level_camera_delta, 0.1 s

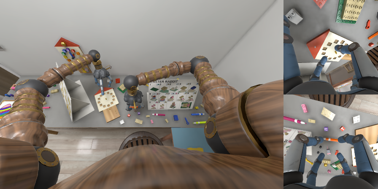R -58 698 308, 0 100 0, -83 0 55, 72, tips 0 -46 179, 46 0 179, 0 46 178, -46 0 179. L -343 749 518, 6 94 -34, 99 0 17, 44, tips 0 32 179, 146 0 157, 0 -32 179, -146 0 157. Base. Camera 855, 0 87 49, 100 0 0

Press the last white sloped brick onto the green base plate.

R500500500500500500501t500500500i500500500m499500500r500500500 L501503501500500500501t500500500i500500500m500500500r500500500 B500500500
